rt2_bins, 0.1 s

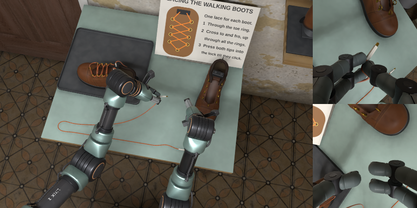R 685 -97 985, 48 21 -85, -59 -64 -49, 8, tips 0 -13 129, 12 12 131, -12 12 130. L 689 45 993, 31 -42 -85, -44 -86 26, 0, tips 0 5 147, 12 -6 148, -12 -4 148. Base. Camera 244 -121 2144, 34 13 -93, 37 -93 1

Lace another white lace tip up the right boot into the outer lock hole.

0 128 129 128 128 128 128 239 128 128 128 128 128 128 128 128 128 128 129 128 128 128 128 255 128 128 128 128 128 128 128 128 128 132 121 129
